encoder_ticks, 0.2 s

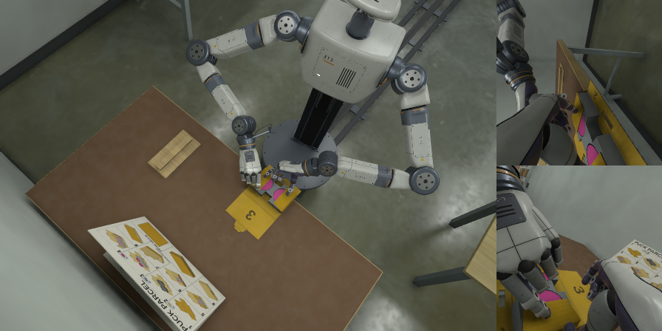R joints 48 53 -74 117 15 -29 58, 529 -85 58, 31 35 -88, 74 49 46, 45, tips 17 3 111, 15 81 112, 6 43 74, -10 40 66, -22 39 60. L joints 56 38 -85 116 36 -35 -29, 491 -17 39, 68 -17 -71, 23 97 0, 67, tips 15 10 122, 15 -100 125, 6 -44 74, -10 -40 66, -22 -39 60. Torso joints 717. Base. Camera 1004 29 1360, -37 -12 -92, -46 88 7
2590,2656,1201,3378,2214,1720,2708,45,17,3,111,15,81,112,6,43,74,-10,40,66,-22,39,60,2690,2485,1085,3363,2458,1651,1714,67,15,10,122,15,-100,125,6,-44,74,-10,-40,66,-22,-39,60,717,0,0,2048

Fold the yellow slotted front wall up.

2437,2674,1315,3470,2046,1606,2836,38,15,11,112,15,82,112,6,44,74,-10,40,66,-21,39,59,2691,2483,1078,3353,2462,1647,1710,52,19,9,122,19,-91,127,6,-44,74,-10,-40,67,-21,-39,60,716,0,0,2048
